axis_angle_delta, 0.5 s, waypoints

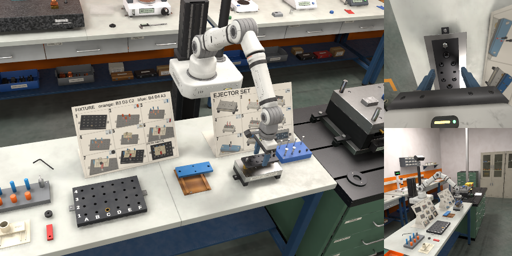R 692 48 100, 0 0 -100, -100 -2 0, 65. Base. Camera 1645 -670 1150, -72 29 -63, 32 95 8

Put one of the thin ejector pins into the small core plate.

position: -3.7 6.4 3.9; rotation: -0.21 0.26 0.94 0.6; gripper: 2.6
base: 0.0 0.0 0.0
